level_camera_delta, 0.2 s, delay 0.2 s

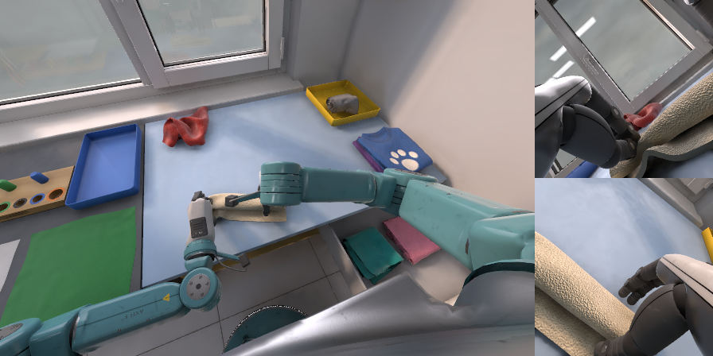R -4 466 260, -5 99 -10, 0 10 100, 62, tips 15 8 125, 21 85 126, 4 85 125. L -162 463 253, -18 64 75, 19 77 -61, 0, tips 13 -37 124, 21 -43 123, 5 -50 126. Base. Head -20 54. Camera 1204, 0 81 58, 100 0 0

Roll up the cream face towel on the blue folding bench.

R500507501500500500500t500500500i500500500m500500500 L499502500500500500500t503487495i499505498m500506497
